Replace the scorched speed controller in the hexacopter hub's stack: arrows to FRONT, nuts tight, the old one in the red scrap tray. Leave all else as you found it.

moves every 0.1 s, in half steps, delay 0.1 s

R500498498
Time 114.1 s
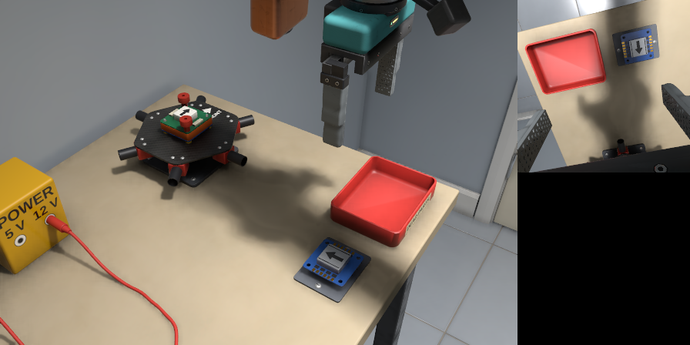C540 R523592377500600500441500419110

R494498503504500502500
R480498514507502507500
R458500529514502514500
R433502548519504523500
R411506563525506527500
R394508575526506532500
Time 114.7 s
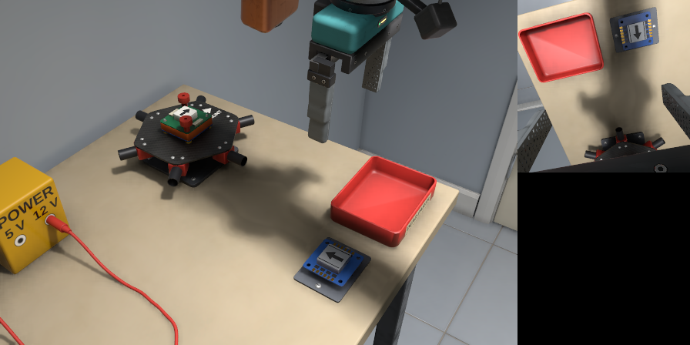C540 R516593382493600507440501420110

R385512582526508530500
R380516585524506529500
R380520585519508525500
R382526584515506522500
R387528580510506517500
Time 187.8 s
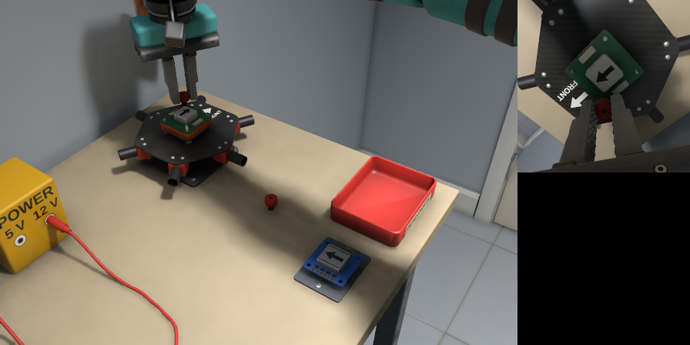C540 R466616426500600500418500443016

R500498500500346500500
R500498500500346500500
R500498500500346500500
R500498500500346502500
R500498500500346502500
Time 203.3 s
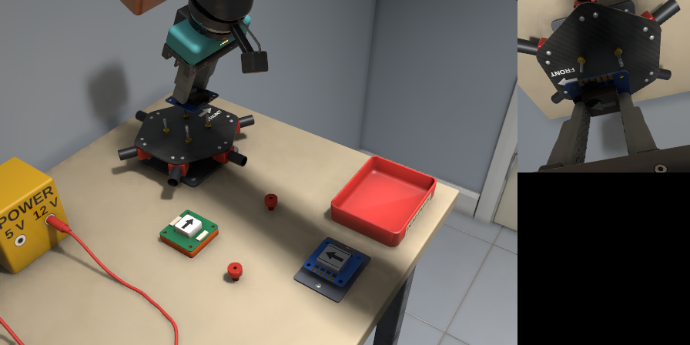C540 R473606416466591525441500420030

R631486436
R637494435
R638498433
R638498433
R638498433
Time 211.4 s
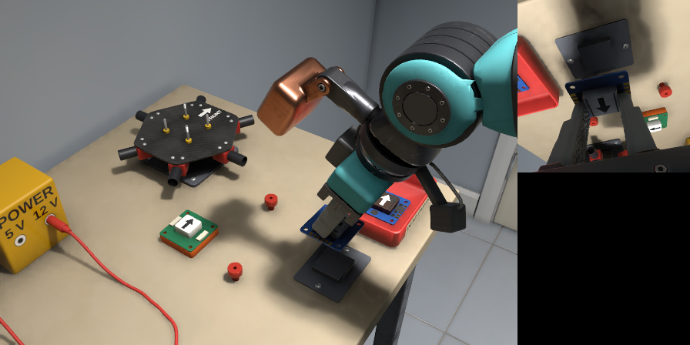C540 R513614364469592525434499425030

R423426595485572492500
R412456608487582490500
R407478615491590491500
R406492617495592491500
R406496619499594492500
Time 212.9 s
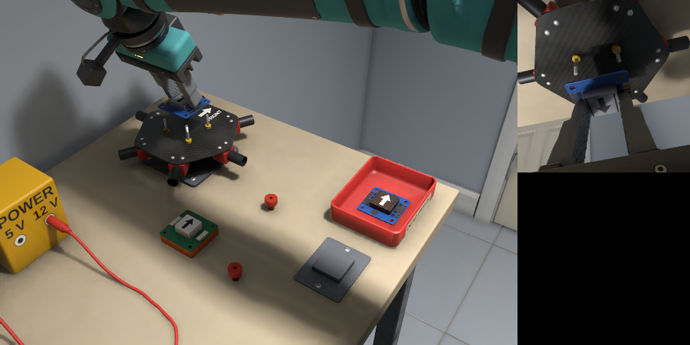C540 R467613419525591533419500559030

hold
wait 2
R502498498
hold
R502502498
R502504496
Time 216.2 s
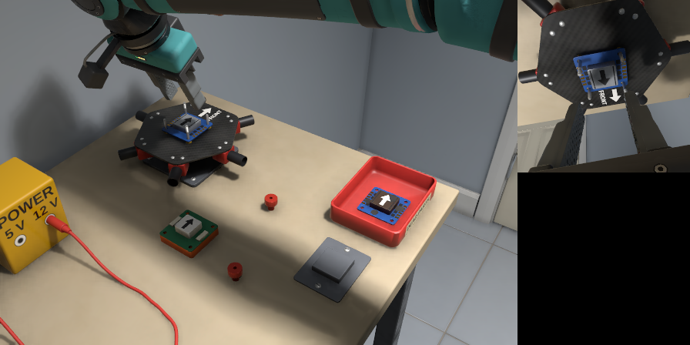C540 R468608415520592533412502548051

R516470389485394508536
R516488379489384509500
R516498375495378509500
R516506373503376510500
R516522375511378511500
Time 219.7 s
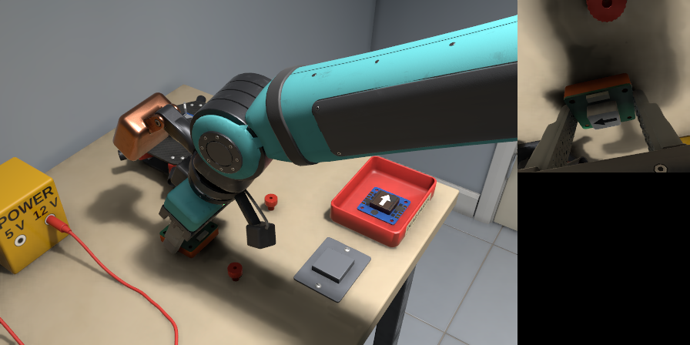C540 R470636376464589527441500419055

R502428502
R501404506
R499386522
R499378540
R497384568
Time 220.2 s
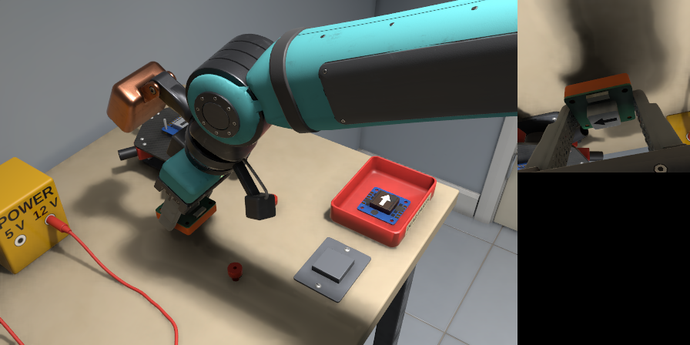C540 R470621377464590526441500420055

R494400594
R493426616
R491450632
R490472640
R490488640
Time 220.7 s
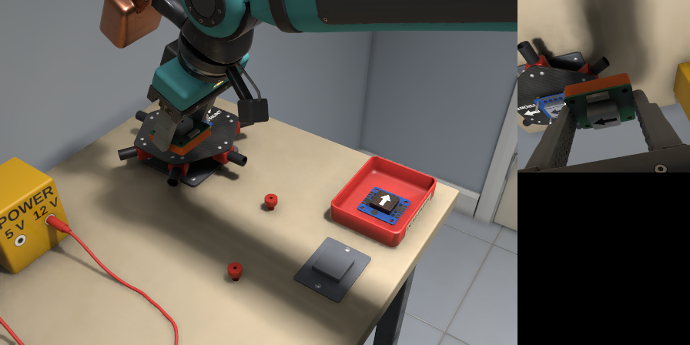C540 R468605397464590526441500419055

R492516626
R495542604
R497556568
R497554536
R500536512
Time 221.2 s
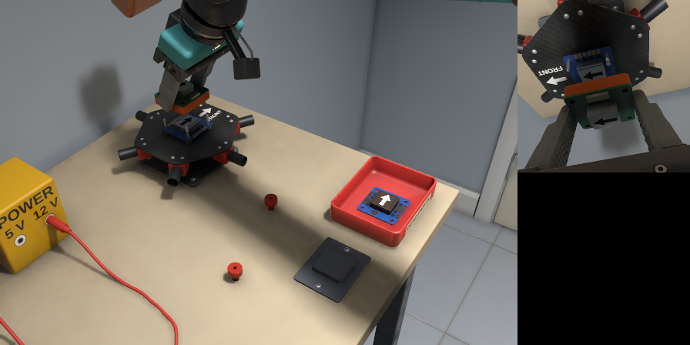C540 R466611418464590526441500419055

hold
hold
hold
hold
hold
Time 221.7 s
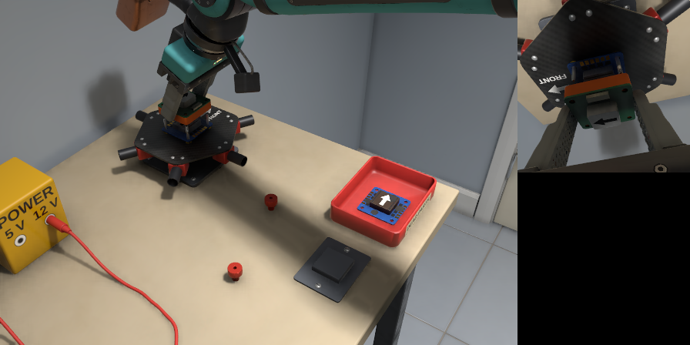C540 R466614419464589527441500420055

R500498498
R500502498
R500506498
R500510498
R500512498
R502512498
R502512498
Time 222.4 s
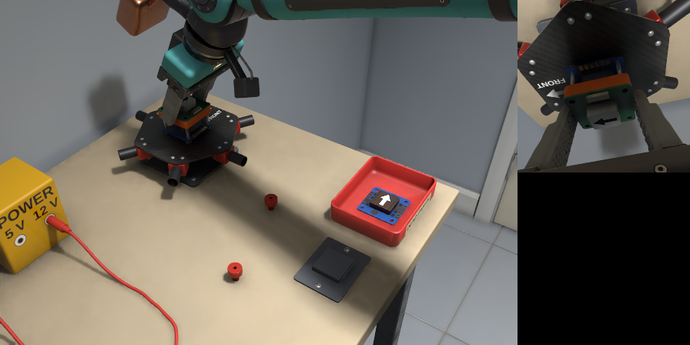C540 R466617419464589527441500419055

R502512498
R502514498
R500514500
R500514500
R500514498
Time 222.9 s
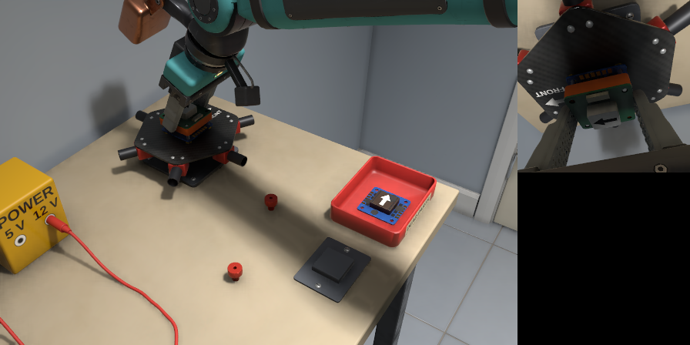C540 R466620419464589526441500419055

R502510498
R502506498
hold
hold
R500498498498500500515
hold
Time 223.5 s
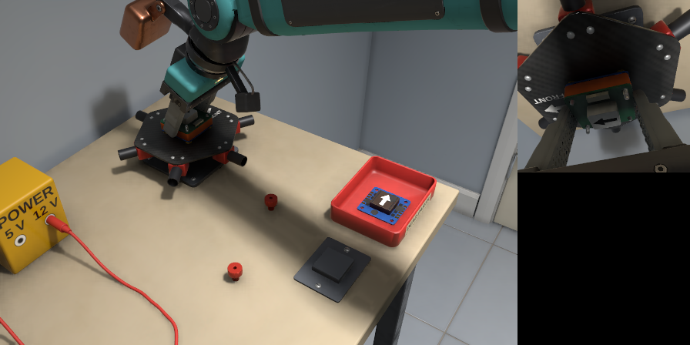C540 R466621419464589527441500419055

hold
hold
R502494498
R502480498
R502462498
R502438496
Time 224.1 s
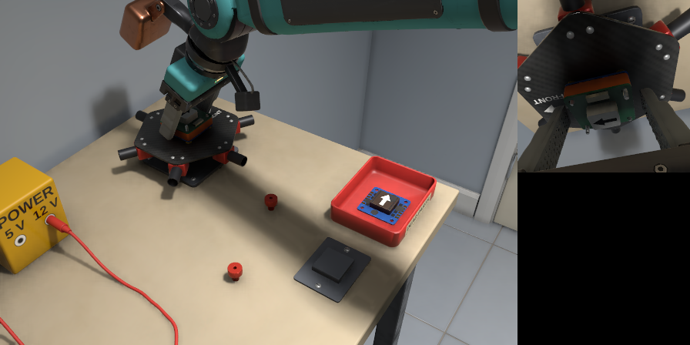C540 R466620419464590526441499419070

R509422491501498496500
R530418470498492488500
R553424446493484477474
R579446419488476468500
R595470405483472463500
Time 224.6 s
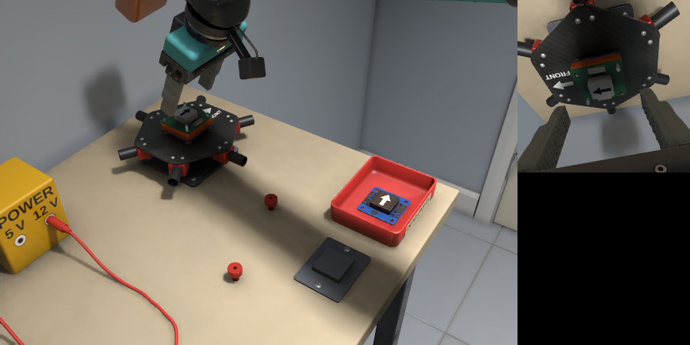C540 R471607414469592523444502417051

R606496397481468459500
R608516395479468459500
R601542402479468463500
R590566413480472467500
R569588432483478476500
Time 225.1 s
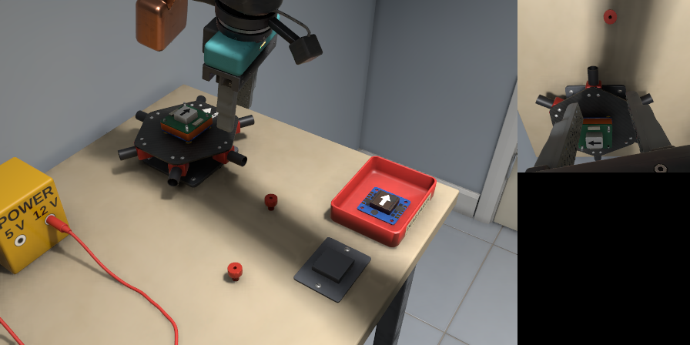C540 R490608396490599507463503407044

R549598452488486482500
R530588472491492489500
R516570484
R507542493
hold
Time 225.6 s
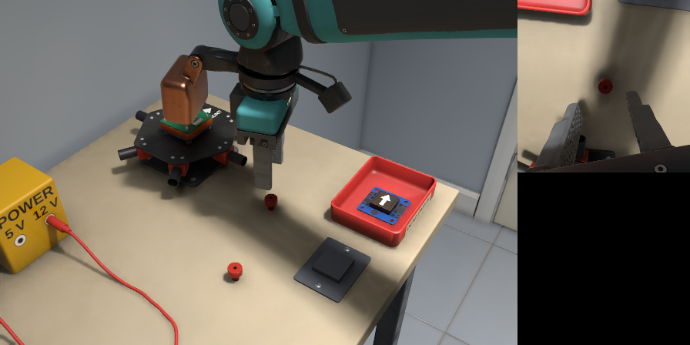C540 R498625388500600500471500404044

hold
hold
hold
R500514498500500500484
R500532498
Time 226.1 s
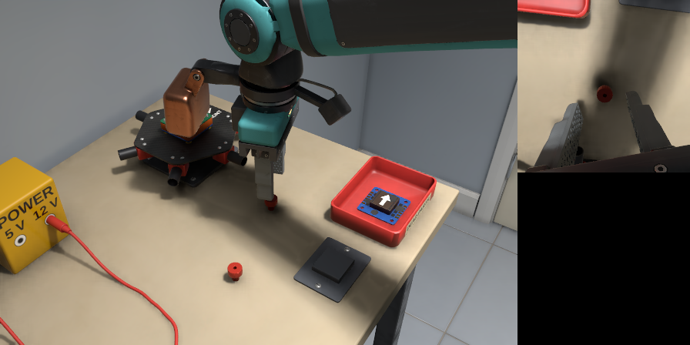C540 R498627388500600500471500404044

R500544498
R500546498
R500532498
hold
hold
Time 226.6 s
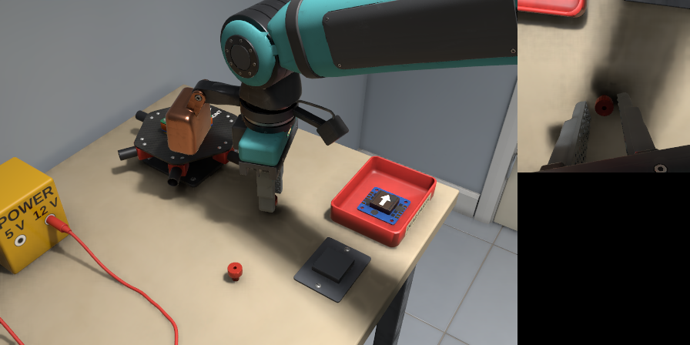C540 R498634388500600500471500404028

hold
hold
R502498500500500500484
hold
hold
hold
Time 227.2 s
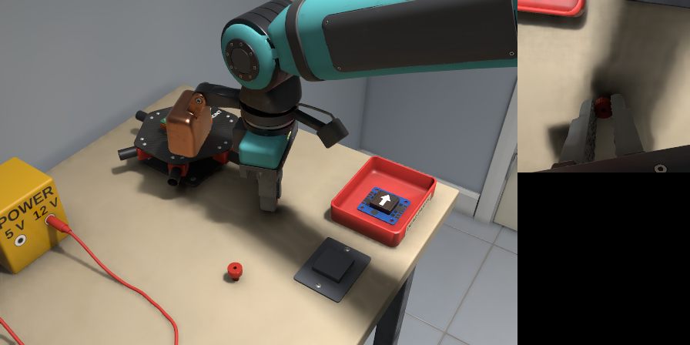C540 R498634388500600500471500404016

R500498498
R500498498500500500496
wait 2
R500480498
R500456500
R496422501
R491396507502496500500
R473380519500492500500
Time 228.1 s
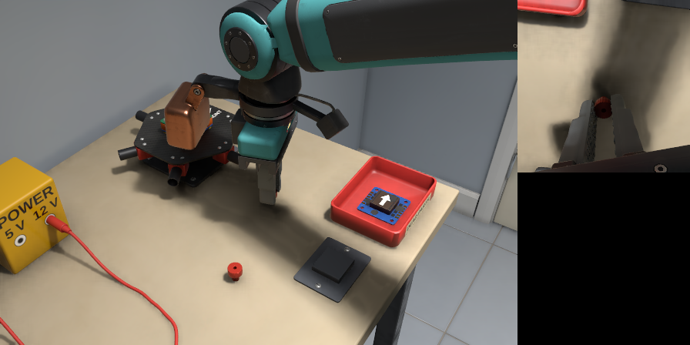C540 R497628388500600500471500404016

R457376533500486500500
R433392552500482500500
R413414567500476500500
R397442580500472500500
R390468585500470500500
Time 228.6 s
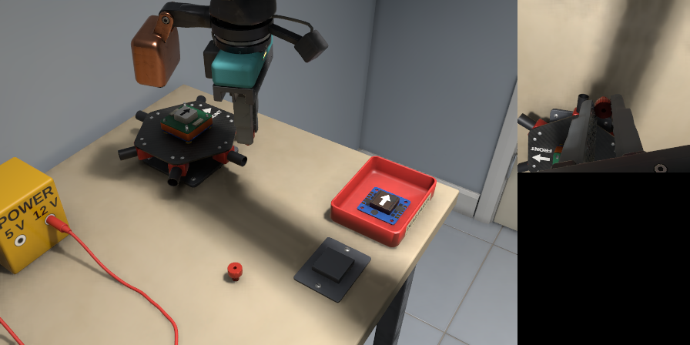C540 R487607396500600500482500402016

R395500579500472500500
R408528569500476500500
R438546546
R466548526
R489536511502496502500
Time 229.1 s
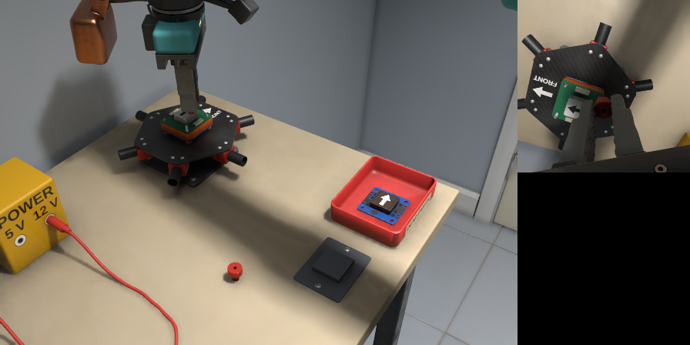C540 R469610410501600499497499400016

R498518502
hold
hold
hold
hold
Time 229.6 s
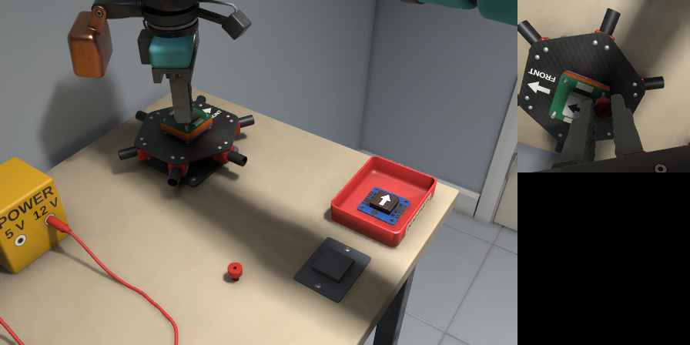C540 R468613411500600500499500400016

hold
R502500498
R502502500
R502506500
R500510500
R500512498
R500512498
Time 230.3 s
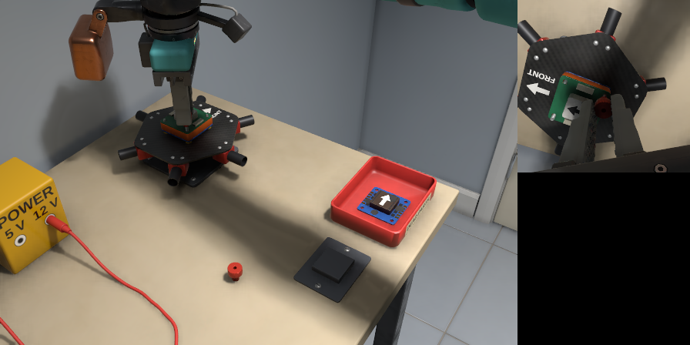C540 R468615411500600500499500400016

hold
hold
R500498498
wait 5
R500498500
R500500500
hold
hold
R500500500500544500500
R500500500500590500500
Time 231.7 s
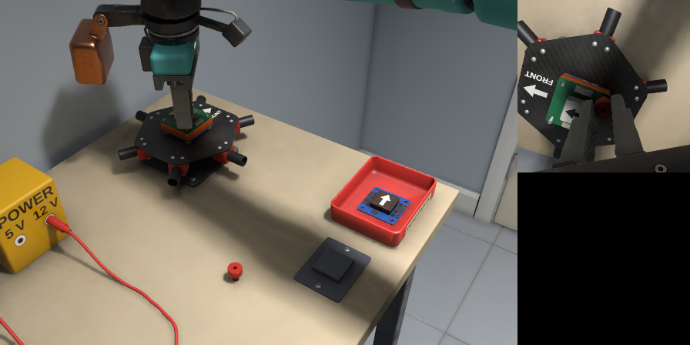C540 R468616411500600500496500400016

R500500500500628500500
R500500500500644500500
R500500500500650500500
R500500500502652500500
R500500500502652500500
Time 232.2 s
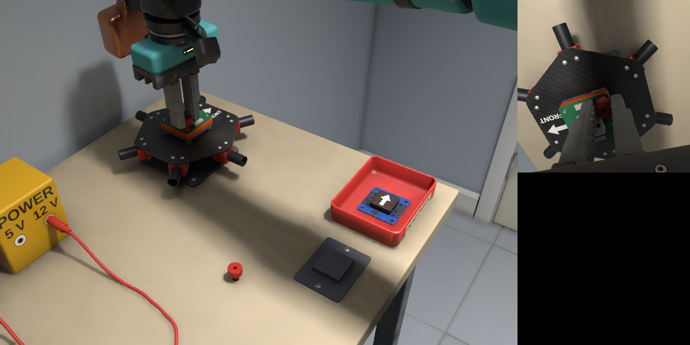C540 R468616411500600499419500441016

R500500500502652500500
R500500500502652500500
R500500500500652500500
R500500500500652500500
R500500500500652500500
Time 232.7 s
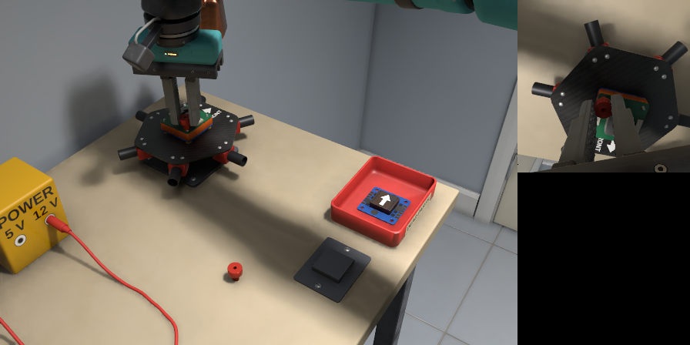C540 R468616411500600500406500535016

R500500500500654500500
R500500500500654500500
R500500500500652500500
R500500500500652500500
R500500500500652500500
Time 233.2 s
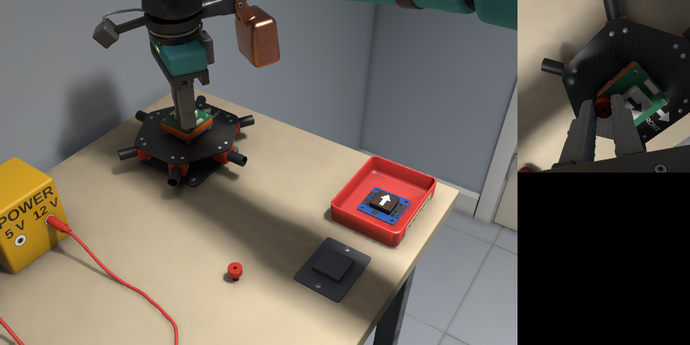C540 R468616411500600500479500598016

R500500500500646500500
R500500500500608500500
R500500500500564500500
R500500500500528500500
hold
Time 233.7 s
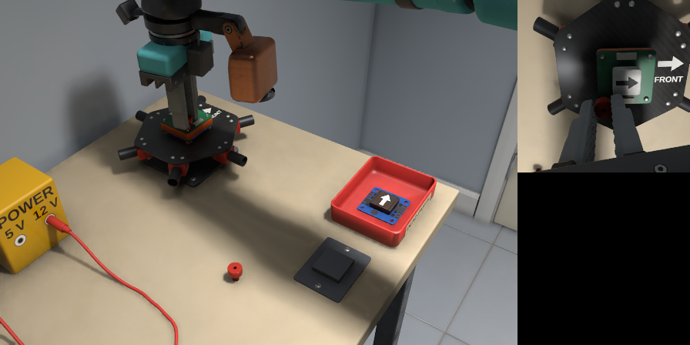C540 R468616410500600500544500590016

hold
hold
R502498498
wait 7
R502498498500500500510
R500498500500498500509
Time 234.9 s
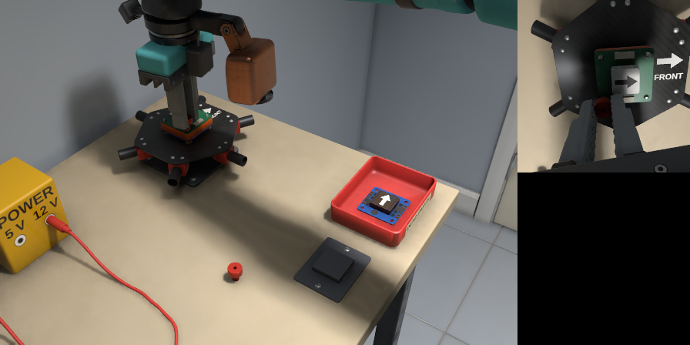C540 R468616410500600500545500589016

R500498500500488500500
R500498500500450500500
R500498500500406500500
R500498498500370500500
R500498498500354500500
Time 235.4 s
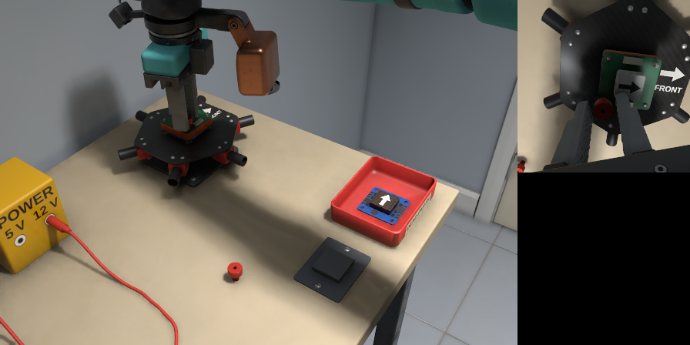C540 R468616411500600500510500600025

R500498498502346500500
R502496498502344500500
R502496498502344500500
R502496498500344500500
R500498498500344500500
